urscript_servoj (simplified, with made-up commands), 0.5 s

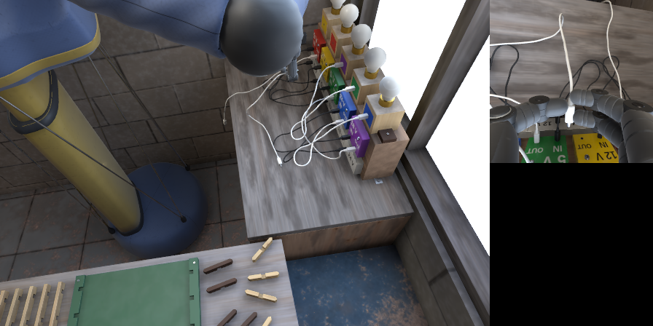R joints 77 52 -96 110 -69 -11 69, 684 -256 969, 5 15 -99, 24 96 15, 3, tips 0 -16 159, 15 7 159, -15 13 160. Torso joints 907. Camera 296 -1047 1683, 14 57 -81, 93 -36 -10
servoj([1.3468, 0.9000, -1.6789, 1.9131, -1.1991, -0.1876, 1.2095])
rq_move(249)
set_thumb([0.000, -0.016, 0.159])
set_index([0.015, 0.007, 0.159])
set_middle([-0.015, 0.013, 0.160])
set_torso([0.907])

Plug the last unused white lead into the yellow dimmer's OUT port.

servoj([1.2944, 0.7382, -1.7144, 1.6485, -1.1329, -0.1797, 1.1041])
rq_move(255)
set_thumb([0.000, 0.002, 0.147])
set_index([0.015, -0.007, 0.151])
set_middle([-0.015, -0.003, 0.152])
set_torso([0.908])
